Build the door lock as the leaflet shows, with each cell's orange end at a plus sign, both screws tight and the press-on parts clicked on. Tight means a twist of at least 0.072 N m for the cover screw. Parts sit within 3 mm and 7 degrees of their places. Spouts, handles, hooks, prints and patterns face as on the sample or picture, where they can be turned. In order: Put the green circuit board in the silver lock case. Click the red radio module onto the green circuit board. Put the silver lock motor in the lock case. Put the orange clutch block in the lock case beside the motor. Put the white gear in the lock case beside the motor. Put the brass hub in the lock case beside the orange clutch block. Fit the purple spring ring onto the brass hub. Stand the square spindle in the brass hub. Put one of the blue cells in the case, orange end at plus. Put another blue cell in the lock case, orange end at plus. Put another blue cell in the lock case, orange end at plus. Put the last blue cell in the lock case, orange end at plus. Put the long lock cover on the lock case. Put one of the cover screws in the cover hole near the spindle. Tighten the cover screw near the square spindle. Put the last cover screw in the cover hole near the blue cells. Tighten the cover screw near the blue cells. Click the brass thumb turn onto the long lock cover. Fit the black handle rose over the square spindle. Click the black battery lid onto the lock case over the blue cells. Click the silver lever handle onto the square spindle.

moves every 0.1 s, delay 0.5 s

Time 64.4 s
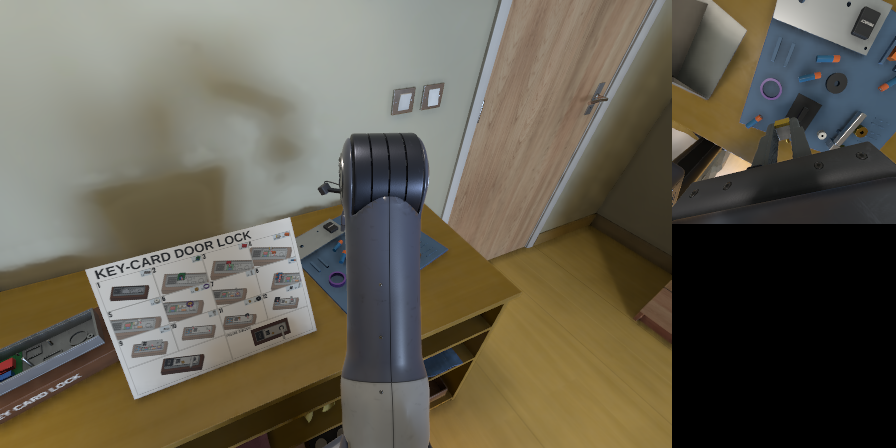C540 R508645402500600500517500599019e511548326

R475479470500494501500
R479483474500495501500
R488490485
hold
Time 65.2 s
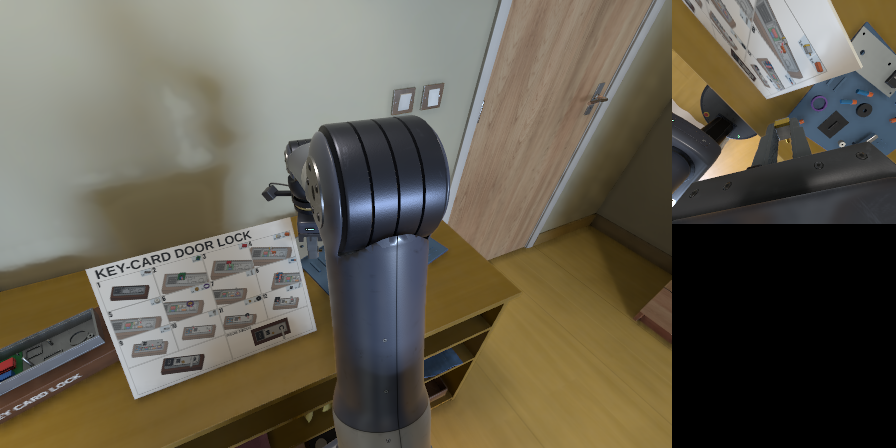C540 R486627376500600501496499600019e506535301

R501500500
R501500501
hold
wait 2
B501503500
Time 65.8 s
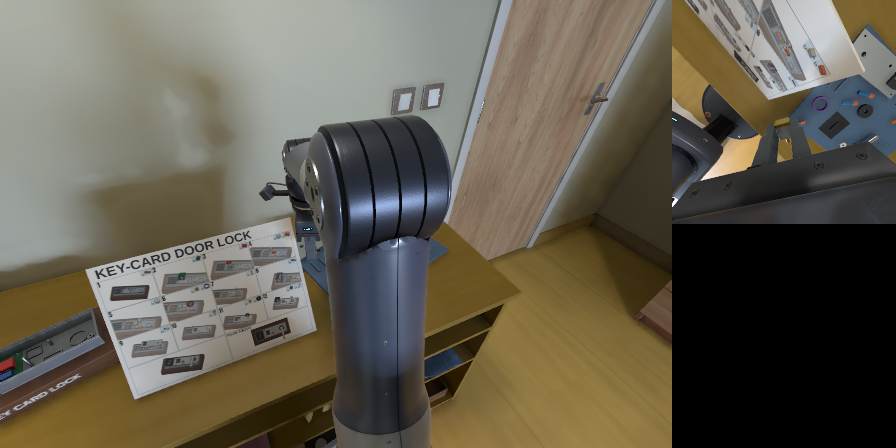C540 R486627376500600500496500600019e506535301

B502511500
B504523500
B506535500
B507544500
B509552500
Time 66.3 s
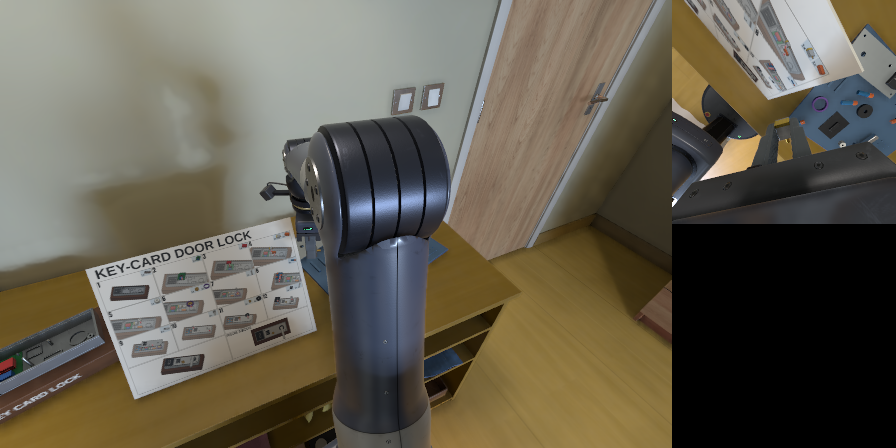C540 R486627377500600500496500600019e506535301

B510558500
B511562500
B511563500
B511561500
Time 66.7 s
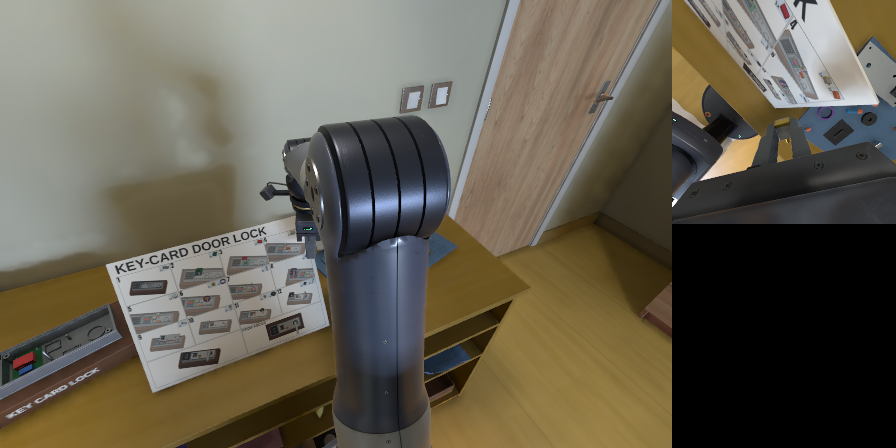C540 R486627376500600500496500600019e505535301

B510559500
B509554500
B508545500
B506535500
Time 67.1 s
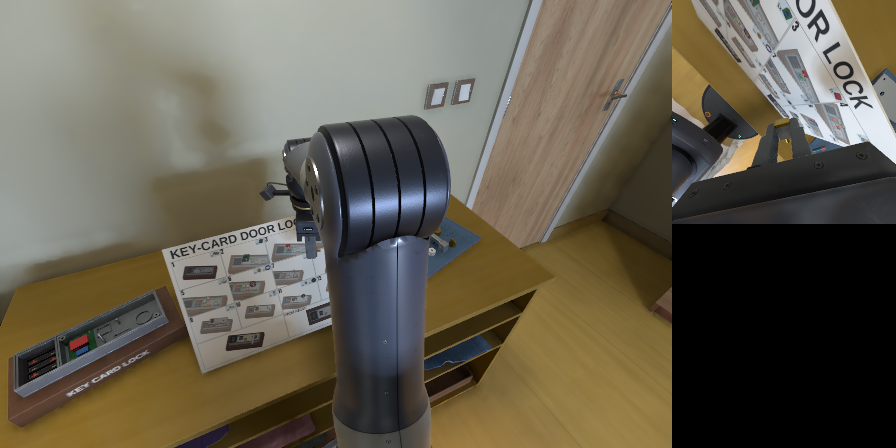C540 R486627377500600500496500600019e506535301

B504525500
B502514500
R502500500
R502500500
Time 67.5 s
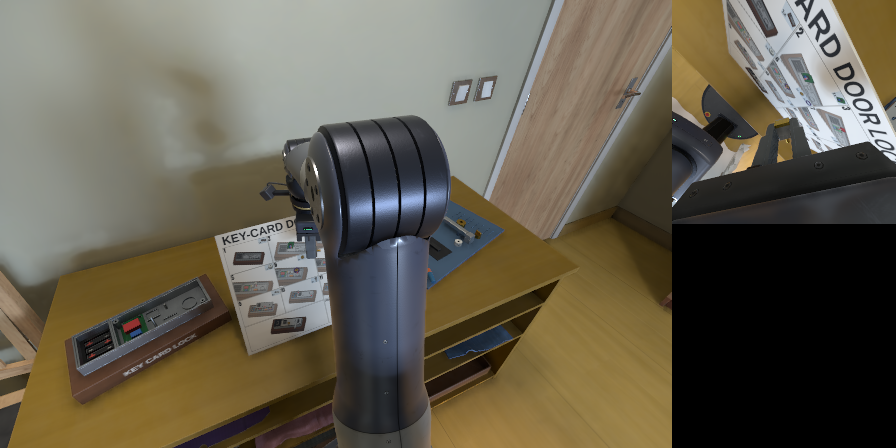C540 R486627377500600501496499600019e507535301

hold
hold
hold
R492500496500499500500
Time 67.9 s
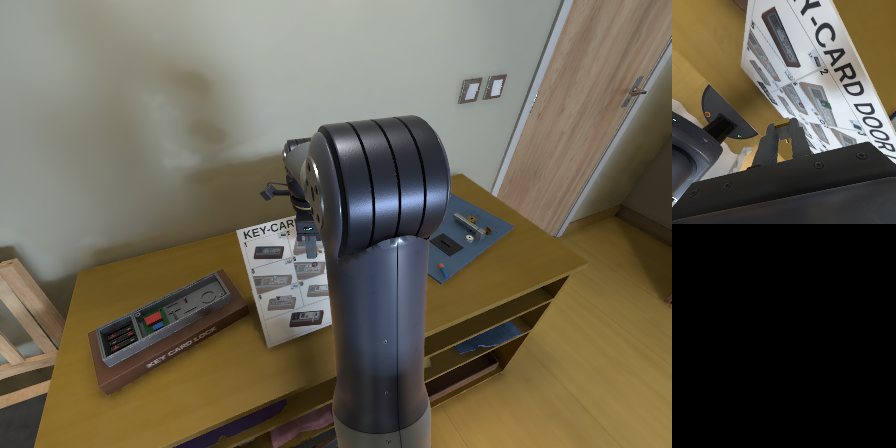C540 R486627377500600500496500600019e506535301

R483500492500498500500
R470499486500496500500
R460499482500494500500
R454499479500493500500
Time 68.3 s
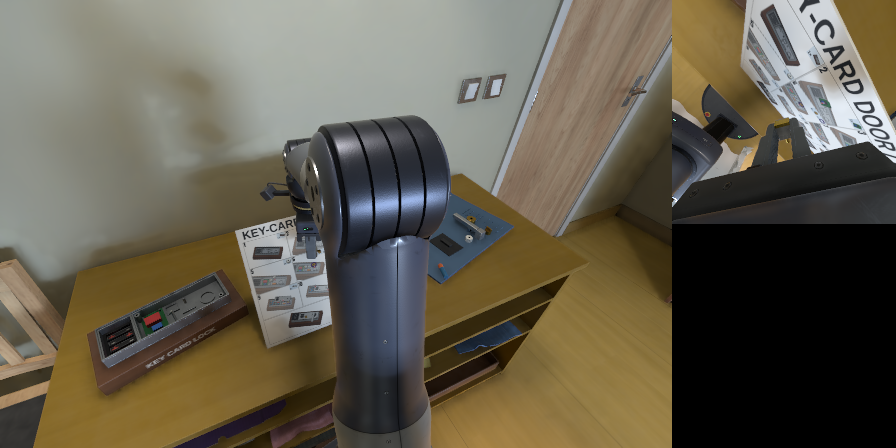C540 R486628377500600500496500600019e506535301

R452499479500492501500
R450500479500491501500
R450502480500490500500
R449504485500490500500
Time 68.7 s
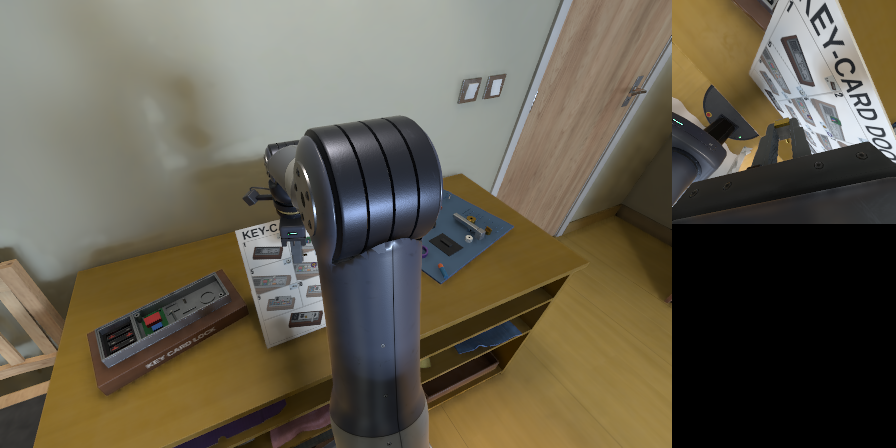C540 R474628371500600500490500600019e503535299

R448507490500490501500
R449511496499489501500
R449514502500489501500
R450518508500490501500
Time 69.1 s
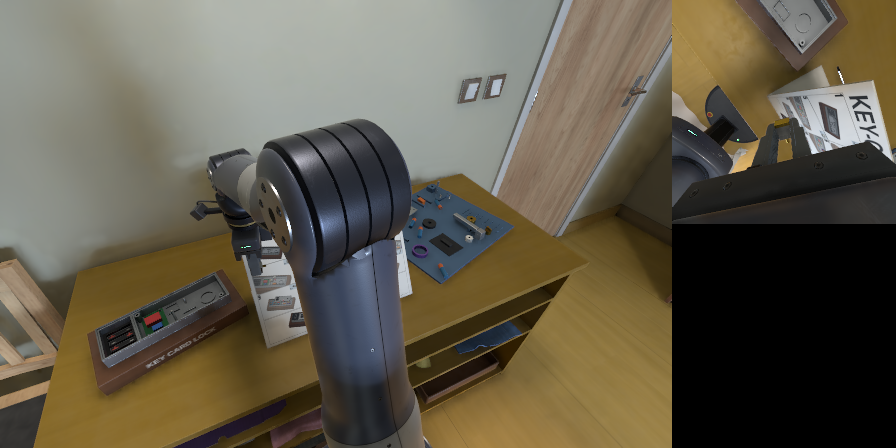C540 R452628363500600501477499597019e496536298

R452520512500490500500
R453523515500490500500
R456525516500490501500
R460530515500491501500
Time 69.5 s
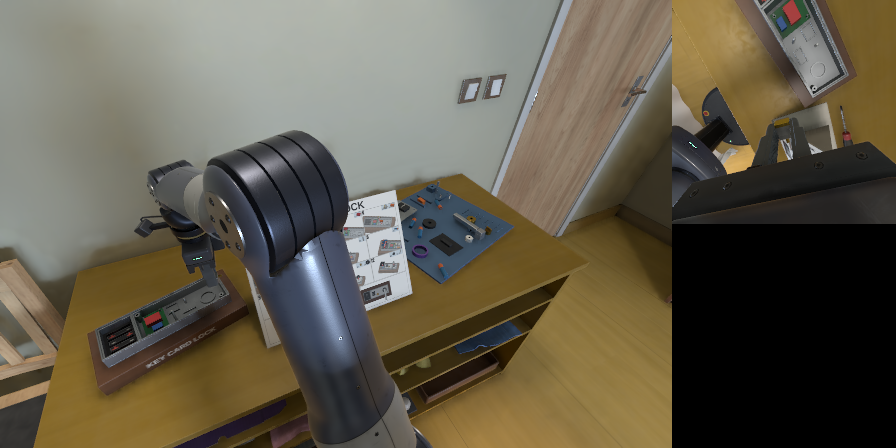C540 R428633361500600500462500592019e483542304

R465534513501492501500
R474537510501494501500
R486535507500495501500
R495527503
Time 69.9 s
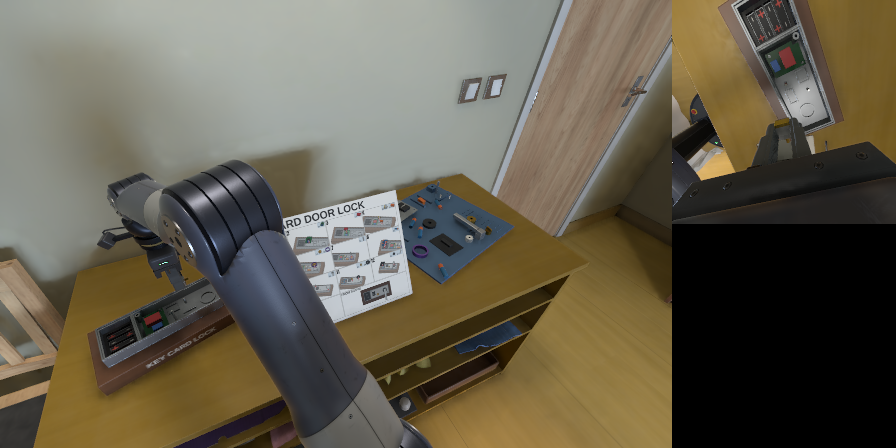C540 R407643367501600500448501585019e467556314

R499519501
R501508500
hold
R502499500
